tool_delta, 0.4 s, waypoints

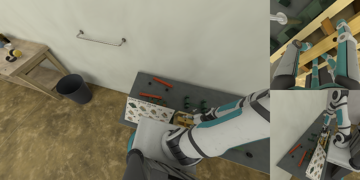R 485 788 142, 7 100 -1, -30 1 -95, 35, tips 0 -26 146, 91 -30 145, 15 21 146, -14 21 145, -89 -29 145. Base. Camera 950, 0 86 51, 100 0 0

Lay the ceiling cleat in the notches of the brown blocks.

R500500500500501500502t500499500i500500500m501501500r499501500l499500500 B500500500
